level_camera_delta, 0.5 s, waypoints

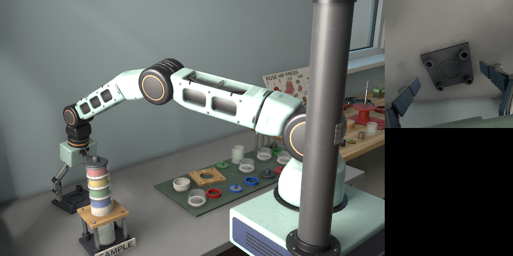R -392 607 1129, -18 97 16, -65 0 -76, 131. Base. Camera 1436, -1 34 94, 100 3 0

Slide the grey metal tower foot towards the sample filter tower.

R502533497 B500500500
